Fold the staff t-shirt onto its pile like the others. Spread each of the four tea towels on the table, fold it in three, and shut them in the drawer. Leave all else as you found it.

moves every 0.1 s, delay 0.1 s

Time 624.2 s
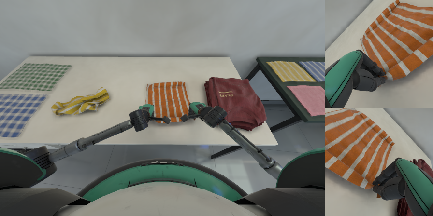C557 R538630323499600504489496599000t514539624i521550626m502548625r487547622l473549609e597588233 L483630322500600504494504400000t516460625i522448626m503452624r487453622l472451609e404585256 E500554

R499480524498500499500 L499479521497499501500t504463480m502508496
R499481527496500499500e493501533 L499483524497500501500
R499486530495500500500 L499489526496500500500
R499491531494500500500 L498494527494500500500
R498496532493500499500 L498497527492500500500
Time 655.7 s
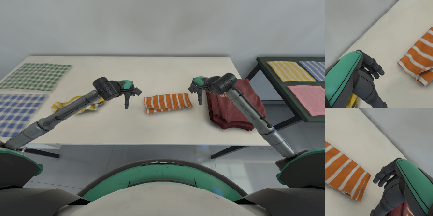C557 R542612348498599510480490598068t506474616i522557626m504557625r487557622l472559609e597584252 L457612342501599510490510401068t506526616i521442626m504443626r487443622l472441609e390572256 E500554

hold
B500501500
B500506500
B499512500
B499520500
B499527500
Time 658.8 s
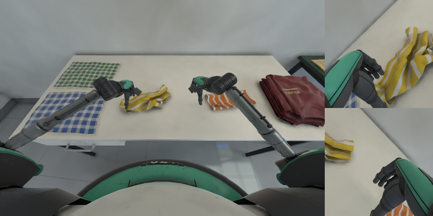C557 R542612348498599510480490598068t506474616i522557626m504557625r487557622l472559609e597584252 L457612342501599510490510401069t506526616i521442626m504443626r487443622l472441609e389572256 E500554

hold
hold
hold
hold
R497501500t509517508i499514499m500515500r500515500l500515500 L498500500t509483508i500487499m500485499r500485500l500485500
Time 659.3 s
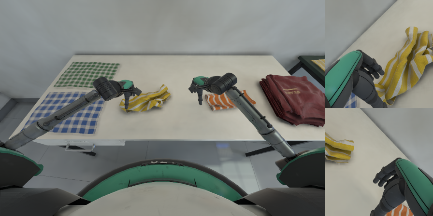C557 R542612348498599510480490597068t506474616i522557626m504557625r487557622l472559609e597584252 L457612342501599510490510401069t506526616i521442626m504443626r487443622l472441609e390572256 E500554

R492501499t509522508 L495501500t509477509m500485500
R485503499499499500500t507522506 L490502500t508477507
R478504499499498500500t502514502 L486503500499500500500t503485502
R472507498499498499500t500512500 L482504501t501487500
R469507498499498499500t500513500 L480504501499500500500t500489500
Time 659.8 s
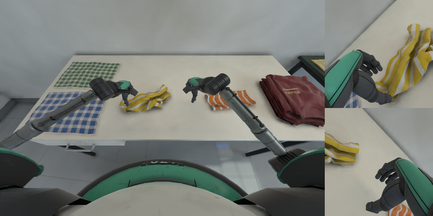C557 R535614347498600509479491597057t515500624i521571625m504571625r487571622l472573609e594586254 L453613342501600509490509401055t515500624i521429625m504428625r487428622l472426609e388570255 E500554

R467508497498498500500t500513500 L479505501499500500500t500488500
R467508497498497500500t500514500 L478505501499500500500t500486500
R467508497498497499500t500505500i500499500m500499500 L478505501498500500500t500495500m500501500
R467507498t501514498i500493499m500496499 L479505500t500491499i500504499m500503499
R467507498499498500500t500504500i500500501m499500500 L479505501t500497500i500499500m500500499
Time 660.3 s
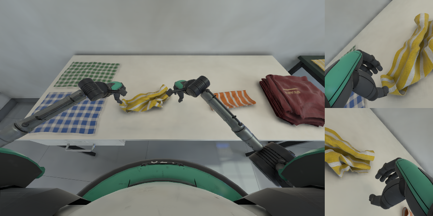C557 R516619346499600505474494596037t515518624i521569625m504570625r487572622l472573609e581591259 L441616343501600507490507401038t515483624i521430625m504429625r487428622l472426609e382564250 E500554

R468508498499497500500t500507499i500498500m500499500 L479504501499499501500t500495500i500501500m500501500
R470507497498497500500t499500501i500504501m500502501 L481503501t501486497i500505499m500502499
R474506498t500500501 L484503500499500500500t500497499i500500501m500500501
R482504499499499500500 L488503500t500501501i500497501m500498501
R489502499i500501500 L493502500t499506502m500498501
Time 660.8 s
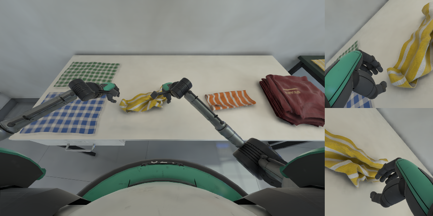C557 R503622344499600503471497596034t515522625i521571626m504571625r487572622l472573609e572592263 L432618343501600505490505401029t515475623i521431626m504430625r487428622l472426609e379559248 E500554

R495501500 Lm500499500
hold
hold
hold
L500500500500502500500t500504500i500496500m500496500r500496500l500496500
L501500501499504500500
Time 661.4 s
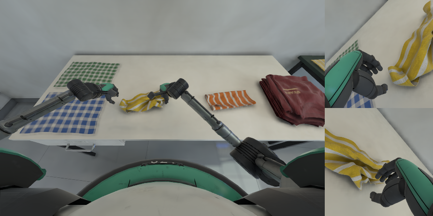C557 R501622344499600503470497595034t515522625i521571626m504571626r487572622l472573609e571592263 L431618343501600505490505401034t515478625i521429626m504429625r487428622l472426609e379559247 E500554

R499501500 L502500502499508501500
R498502500 L503500502499511501500
R497502500499501500500 L504501502500514500500
R497503500 L505501503499517500500
R497503501 L505502503499518500500
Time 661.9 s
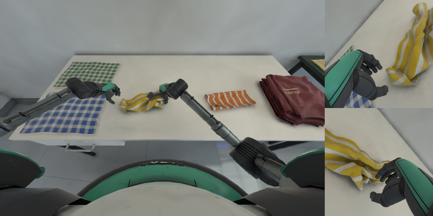C557 R500623344499600502471498596034t515522625i521571626m504571626r487572622l472573609e570593264 L433619344501600504472504404042t515482625i521425626m504425625r487424622l472422609e379558249 E500554

R497504501500501499500 L505502504499518500500
R497503501 L504503503499517500500
R497504500499502500500 L504503503499517500500
R497504500 L504503502500518500500
R497505500 L504504502499518501500
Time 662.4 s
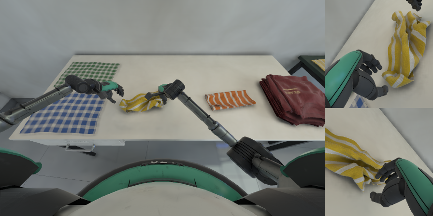C557 R499625345499600501473499596034t515522625i521571626m504571626r487572622l472573609e567593264 L435620346501600502444502417042t515482625i521425626m504425625r487424622l472422609e380558253 E500554

R497504501500501500500 L504504502499518501500
R498504501 L504504502499518500500
R498504500499501500500 L503505502499517500500
R497505499 L504505502500517500500
R497505500500502500500 L504505502500518500500
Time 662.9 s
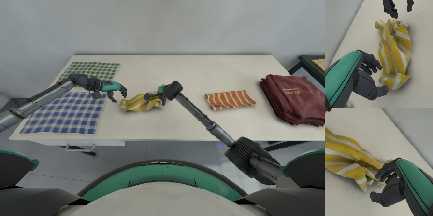C557 R498627345499600500474499597034t515522625i521571626m504571626r487572622l472573609e566593264 L437623346500600500423500436042t515482625i521425626m504425625r487424622l472422609e383561257 E500554

R498506500500502500500 L503505501500518500500
R498506500500502500500 L503506501500518500500
R498506500500502500500 L503508501500517500500
R498506500500502500500 L502508502500516500500
R498505500500502500500 L502508501500514501500e509502512
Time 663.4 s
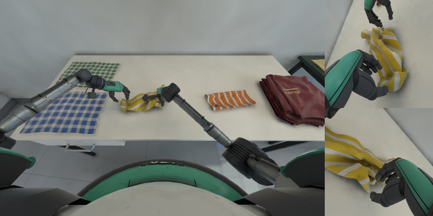C557 R496631345500600500478500598034t515522625i521571626m504571626r487572622l472573609e564594263 L439626347500600500406500465042t515482625i521425626m504425625r487424622l472422609e389565264 E500554

R499503500 L501505500500510501500
R500502500500501500500 L500503500500506500500
hold
hold
hold
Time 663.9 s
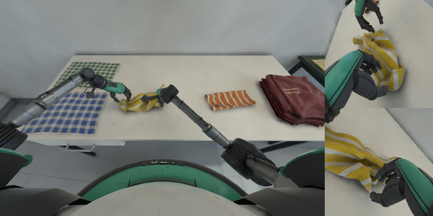C557 R496632345500600500480500598034t515522625i521571626m504571626r487572622l472573609e563594263 L439628348500600500402500478042t515482625i521425626m504425625r487424622l472422609e391566267 E500554

R500502500 L500501500
R500504500 L500503501
R500507500 L499507501
R500510500 L498509501
R500513500 L498510501
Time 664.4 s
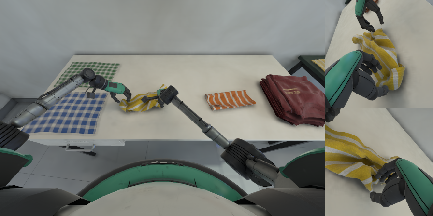C557 R496635345500600500480500598034t515522625i521571626m504571626r487572622l472573609e563594263 L438631348500600500402500478042t515482625i521425626m504425625r487424622l472422609e392566267 E500554

R500513500 L499510501
R500512500 L498510501
R500512500e501500501 L498509501
R500509500 L498507501
R500505501 L499505500
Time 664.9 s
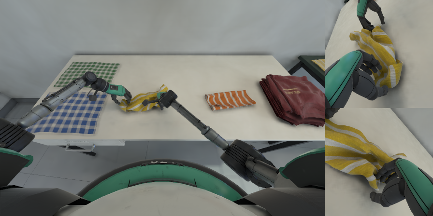C557 R496641345500600500480500598034t515522625i521571626m504571626r487572622l472573609e563595262 L437636349500600500402500478042t515482625i521425626m504425625r487424622l472422609e394568268 E500554

R500502500 L500502500
R500501500
hold
hold
Rt500504500i500496500m500497500r500497500l500497500 Lt500495500i500504500m500503500r500503500l500502500
Rt500506500i500494500m500495500r500495500l500495500 Lt500493500i500506500m500505500r500506500l500504500
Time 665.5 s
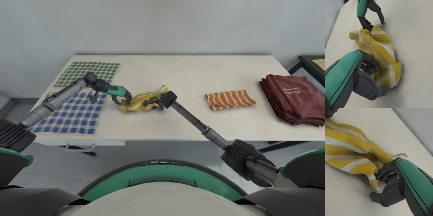C557 R496642345500600500480500598032t515523625i521571626m504570626r487571622l472573609e563595262 L437636349500600500402500478040t515481625i521425626m504425625r487425622l472423609e394568268 E500554

Rt500506500i500494500m500495500r500495500l500495500 Li500506500m500505500l500504500
Rt500506500i500493500m500495500r500495500l500495500 Lt500494500i500506500m500505500r500506500l500504500
Rt500505500i500493500m500495500r500495500l500495500 Lt500495500i500506500m500505500r500506500l500505500
Rt500505500i500493500m500495500r500495500l500495500 Lt500495500i500506500m500505500r500506500l500505500
Rt500505500i500493500m500494500r500495500l500495500 Lt500495500i500506500m500505500r500506500l500505500
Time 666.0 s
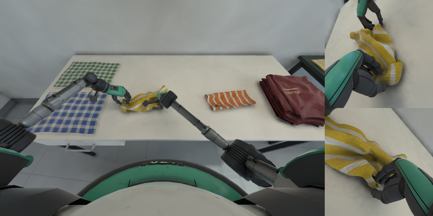C557 R496642345500600500480500598014t515532625i521560626m504562626r487563622l472564609e563595262 L437636349500600500402500478021t515471625i521436626m504434625r487435622l472430609e394568268 E500554

Rt500505500i500493500m500494500r500495500l501495500 Lt500495500i500506500m500505500r500506500l500505500
Rt500506499i500492499m500494499r500494500l501495500 Lt500495500i500507500m500505500r500506500l500506500
Rt500507499i500491498m500494499r500494500l500495500 Lt500495500i500507500m500506500r500506500l500506500
Rt500507499i500491498m500495500r500494500l500495500 Lt500495500i500507500m500506500r500506500l500506500
Rm500495500r500494500l500495500 Lt500494499i500507499m500506499r500506499l500506500
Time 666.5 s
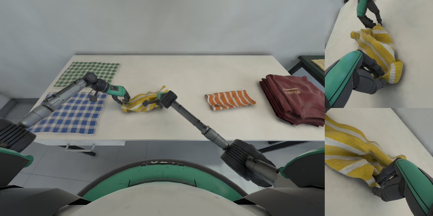C557 R496642345499600500480500598004t514536625i521554626m504554625r487555622l472557609e563595262 L437636349500600500402500478007t515465625i521444626m504441626r487443622l472438610e394568268 E500554

Rt501502499i500498499m500495500r500494500l500495500 Lt500494500i500508499m500506500r500506499l500506500
Rm500494499r500495500l500495500 Lt500495500m500505500r500506500l500506500
Rt502511497i499494498m500498498l500495500 Lt500494500m500505500r500505500l500506500
Rt503526492i499488496m500496497 Li499503499m500506499l501506500
Rt505537484i498482492m501493495 Lt501489497i499506498m500502499
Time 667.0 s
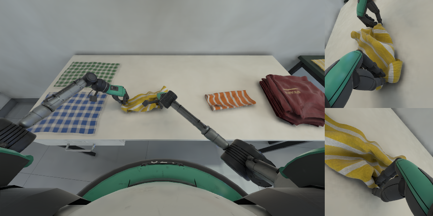C557 R496642345500600500480500598002t514534625i521550625m504551625r487547622l472550610e563595262 L437636349500600500402500478000t515462626i522449626m504449626r487452622l472447610e394568268 E500554

Rt506540480i497479490m501490494 Lt503476490i498514494m501505497
Lt505464482i497520491m501509495
Rm500489495 Lt505461479i497523489m501510494
hold
Lt505463480i496522489
hold
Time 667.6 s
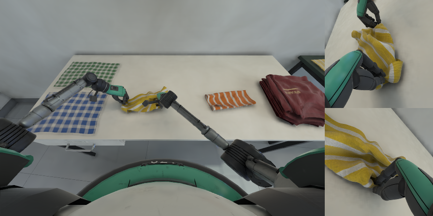C557 R496642345500600500480500598000t513537625i521550626m503552625r487547622l472549609e563595262 L437636349500600500402500478000t515459625i522450626m505449625r487453621l473450610e394568268 E500554

hold
hold
hold
R500501499
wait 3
R500497500 L500497500
R500492500 L499494500
R500485500 L498488499
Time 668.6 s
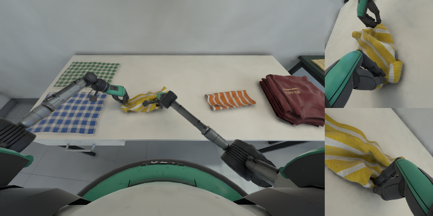C557 R496641345500600500480500598000t513537625i521550626m503552625r487547622l472549609e563595262 L437635349500600500402500478000t515459625i522449626m505449625r487453621l473450610e394568268 E500554

R500479499 L498483498
R500474498502501500500t506539480 L498479498501495499500
R500472498503502500500 L498477498501490497500
R500472498504502500500 L498478496501485496500
R499473498504502501500 L498479495502484496500
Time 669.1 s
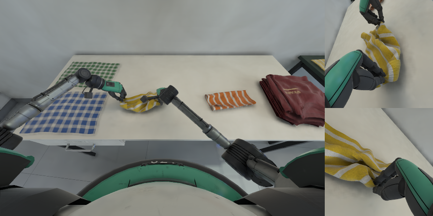C557 R496630345499600503481497598000t513537625i521550626m503552625r487547622l472549609e564594263 L436626348502600501405503469000t515459625i522449626m505449625r487453621l473451610e389565265 E500554

R499476498504502501500 L499480495502484496500
R498479499504502501500 L499482495501486496500
R498485499 L500487497501489497500
R499491500502501500500 L500492498501493498500
R500496500 L500496499
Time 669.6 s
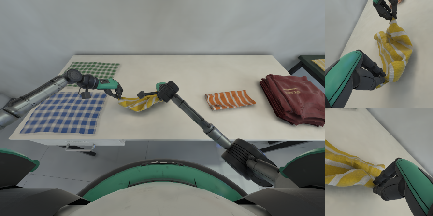C557 R495619344498600509484491598000t513537625i521550626m503552626r487547622l472549609e564594263 L436618346508600505415509448000t515459625i522449626m505449625r487453621l473451610e382560256 E500554

hold
hold
hold
R501496500501500500500 L501496501500498499500
R502491501502500500500 L501492501501496498500e496493498
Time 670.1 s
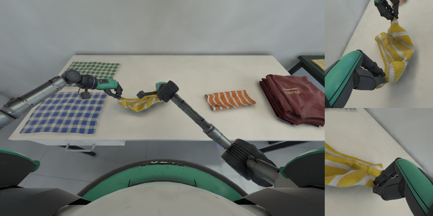C557 R495618344498599510485490598000t513537625i521550626m503552626r487547622l472549609e564594263 L436617346509599506417510446000t515459625i522449626m505449625r487453621l473451610e381559255 E500554

R505483503505500501500 L502484502503493497500
R507476505507500501500 L504477503505490495500
R509470506508500502500e511496503 L507471504506487493500
R510466507509500502500e512495504 L508466505507486493500
R512464507510500501500e512495504 L509464505507485493500
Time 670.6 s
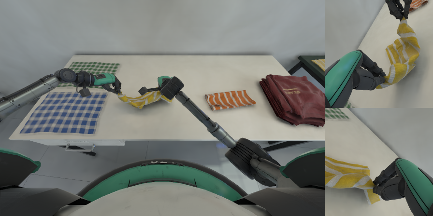C557 R499606348496598522485478596000t513537625i521550626m503552626r487547622l472549609e568593264 L439605348516597516429522433000t515459625i522449626m505449625r487453621l473451610e377553251 E500554

R514463507510500501500 L511464505506486493500
R515463506508500501500 L513463506506487494500
R516463506507500501500 L514462507506489496500
R518462507507500501500 L516463507506490496500
R519462507507500501500 L517462507506490496500
